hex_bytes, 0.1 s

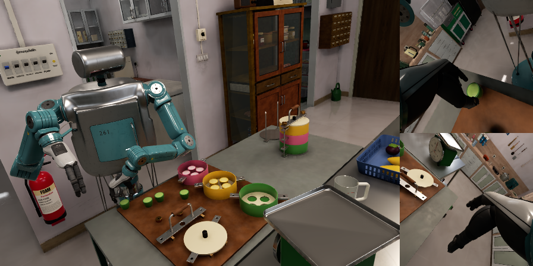R -440 413 691, 0 100 0, 65 0 -76, 96, tips 15 -12 123, 21 106 124, 4 106 125. L -412 656 932, 0 100 0, 98 0 18, 33, tips 15 -13 125, 15 -80 126, 6 -43 74. Base. Camera 714, -4 38 92, 99 11 0

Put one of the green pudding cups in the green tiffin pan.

800800800800800800000800800800800800800800800800802805827800800800AB47FE7DF800800825800800800800800800800
